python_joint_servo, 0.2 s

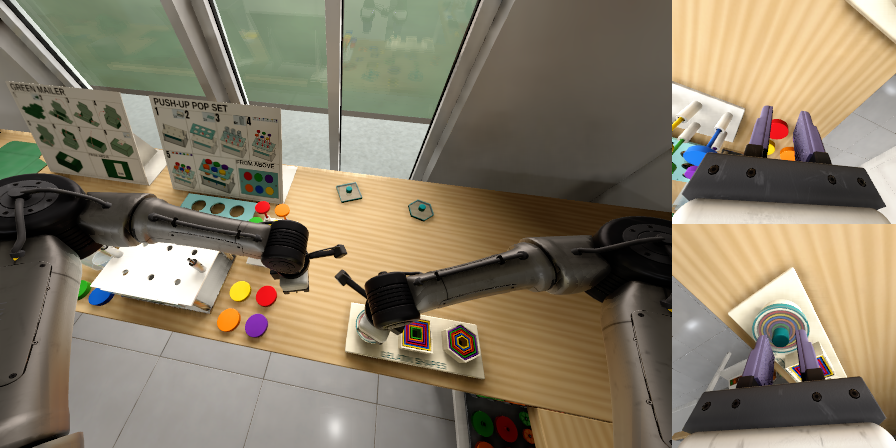R joints 91 28 -109 132 78 -76 42, 328 -72 85, 0 0 -100, 90 -43 0, 29. L joints 95 35 -109 124 84 -74 11, 400 111 102, 0 0 -100, -98 -21 0, 29. Torso joints 312. Base. Camera 229 7 628, 54 5 -84, 10 -100 0
right.servo_j([1.583, 0.486, -1.901, 2.309, 1.357, -1.321, 0.724])
right.gripper.move(0.029)
left.servo_j([1.651, 0.605, -1.901, 2.159, 1.467, -1.297, 0.196])
left.gripper.move(0.029)
torso.move(0.312)
base.move(0.000, 0.000, 0.000)

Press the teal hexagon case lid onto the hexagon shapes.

right.servo_j([1.612, 0.555, -1.895, 2.217, 1.416, -1.306, 0.572])
left.servo_j([1.652, 0.605, -1.900, 2.159, 1.469, -1.297, 0.195])
